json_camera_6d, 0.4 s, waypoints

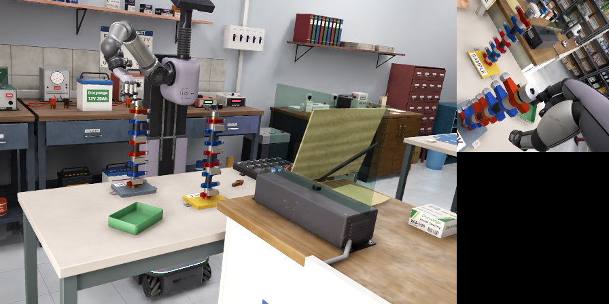R -362 -188 1500, -10 96 25, 76 24 -60, 30, tips 13 11 104, 10 71 105, 5 37 62, -8 34 55. Base. Camera 586, 10 -96 -26
{"arm": {"position": [-0.362, -0.188, 1.500], "rotation": [0.642, -0.132, 0.755, 0.760, 0.238, -0.605], "gripper": 0.030, "thumb": [0.013, 0.011, 0.104], "index": [0.010, 0.071, 0.105], "middle": [0.005, 0.037, 0.062], "ring": [-0.008, 0.034, 0.055]}, "base": [0.000, 0.000, 0.000]}

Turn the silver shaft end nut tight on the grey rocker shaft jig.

{"arm": {"position": [-0.350, -0.194, 1.519], "rotation": [0.638, -0.138, 0.757, 0.763, 0.241, -0.599], "gripper": 0.025, "thumb": [0.013, 0.011, 0.104], "index": [0.015, 0.061, 0.105], "middle": [0.005, 0.036, 0.062], "ring": [-0.008, 0.034, 0.055]}, "base": [0.000, 0.000, 0.000]}
